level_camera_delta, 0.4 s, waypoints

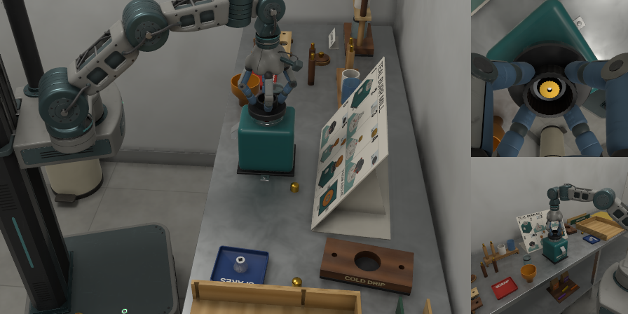R 56 845 1265, 0 100 0, -100 0 -2, 51, tips 0 -34 157, 35 0 157, 0 35 157, -35 0 157. Base. Camera 1057, -2 64 77, 100 3 0

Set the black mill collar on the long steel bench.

R500457496500503500485t500525489i463500480m500464481r537500480 B500500500
